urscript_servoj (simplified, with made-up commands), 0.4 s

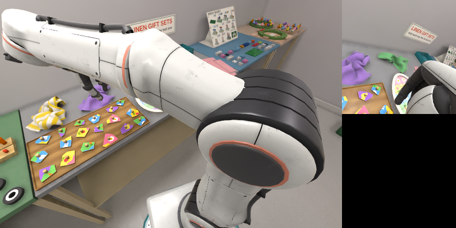R joints -42 -2 95 -64 86 49, 530 251 227, 6 -2 -100, 91 -42 6, 15, tips 21 40 177, 22 90 178, 9 62 106, -14 57 94, -30 55 85. Torso joints 357. Base. Camera 16 132 583, 64 -21 -74, -31 -95 0
servoj([-0.7323, -0.0420, 1.6665, -1.1129, 1.5009, 0.8597])
rq_move(227)
set_thumb([0.021, 0.040, 0.177])
set_index([0.022, 0.090, 0.178])
set_middle([0.009, 0.062, 0.106])
set_ring([-0.014, 0.057, 0.094])
set_little([-0.030, 0.055, 0.085])
set_torso([0.357])
set_base([0.000, 0.000, 0.0000])

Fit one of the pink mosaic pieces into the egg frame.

servoj([-0.7388, 0.0623, 1.6459, -1.1704, 1.5549, 1.0244])
rq_move(241)
set_thumb([0.021, 0.046, 0.175])
set_index([0.022, 0.084, 0.177])
set_ring([-0.014, 0.057, 0.093])
set_little([-0.029, 0.055, 0.085])
set_base([0.000, 0.000, -0.0007])
